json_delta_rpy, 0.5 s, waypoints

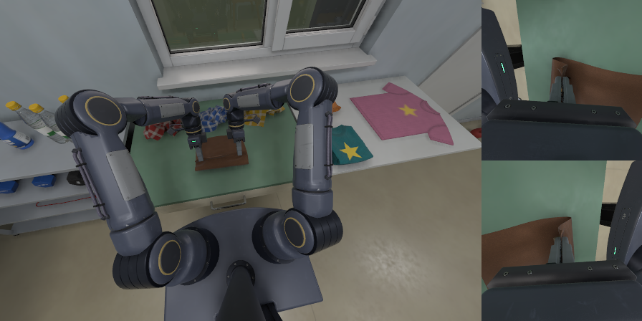R 433 -77 808, -49 0 -87, -87 0 49, 2. L 433 100 809, -49 0 -87, 87 0 -49, 2. Base. Head -10 60. Camera 39 -12 1432, 49 -9 -87, -18 -98 0

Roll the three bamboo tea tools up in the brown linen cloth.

{"right": {"position": {"x": 2.0, "y": -0.1, "z": -0.7}, "rotation": {"roll": -0.1, "pitch": -0.1, "yaw": 0.0}, "grip": 0.03}, "left": {"position": {"x": 2.0, "y": -0.2, "z": -0.7}, "rotation": {"roll": 0.0, "pitch": 0.1, "yaw": 0.0}, "grip": 0.03}, "base": {"forward": 0.0, "left": -0.1, "turn_left": 0.0}}
